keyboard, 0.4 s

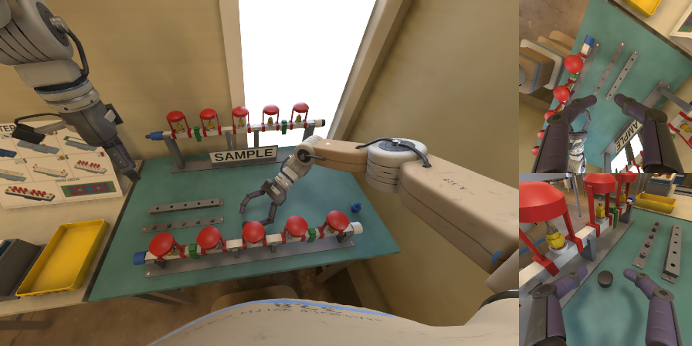R -32 520 260, -68 50 -53, -62 0 79, 54, tips 0 -35 146, 0 35 146. L -272 274 250, 0 100 0, -63 0 78, 25, tips 0 21 146, 0 -21 146. Base. Camera 586, 0 75 66, 100 0 0

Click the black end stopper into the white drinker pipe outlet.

R> a1 f8 s1
